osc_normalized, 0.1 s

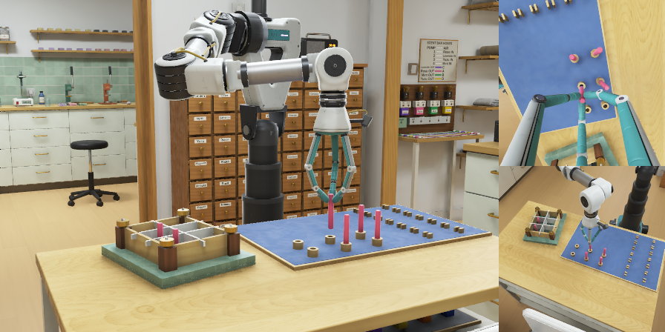R 579 -256 877, 1 0 -100, 59 -80 0, 7, tips 0 -8 199, 9 5 199, -9 6 199. Base. Camera 1464 -1134 1145, -80 58 -16, 59 81 0

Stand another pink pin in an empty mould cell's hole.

[0.002, -0.001, 0.032, 0.000, 0.000, 0.000, 1.00, 0.000, 0.000, 0.000, 0.000, 0.000, 0.000, 0.000, 0.000, 0.000, 0.000, 0.000, 0.000]
